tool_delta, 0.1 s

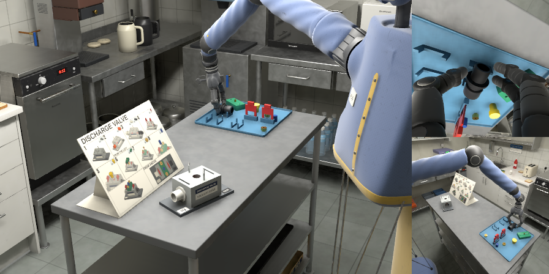R 45 977 2577, 17 98 2, 20 -6 98, 51, tips 0 -38 177, 15 36 178, -15 36 179. Base. Camera 1025, -1 40 91, 100 2 0

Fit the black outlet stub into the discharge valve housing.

R501500501500500500485t500512500i500500500m500485500 B500500500
